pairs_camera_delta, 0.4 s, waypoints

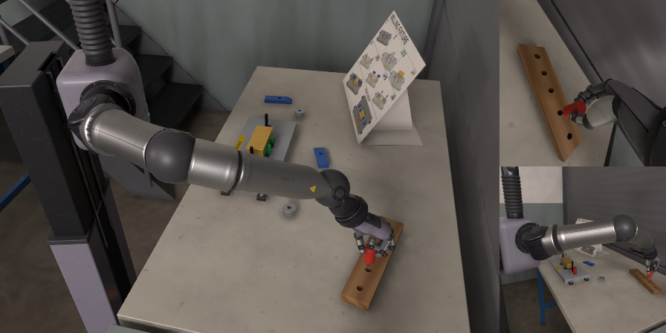R 252 173 961, 3 79 61, 100 3 -9, 16, tips 13 24 104, 20 53 105, 4 53 105, -8 34 49. Base. Camera 1700, -4 -79 -61

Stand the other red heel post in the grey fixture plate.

position x=+0 y=-2 z=-2 rotation rx=-0.3 ry=+0.6 rz=-0.1 grip=-15 thumb thumb_x=+3 thumb_y=+27 thumb_z=-12 index index_x=-2 index_y=-14 index_z=-6 middle middle_x=+0 middle_y=-13 middle_z=-6 ring ring_x=+0 ring_y=+1 ring_z=-1 | base forward=+0 left=+0 turn_left=+0.0
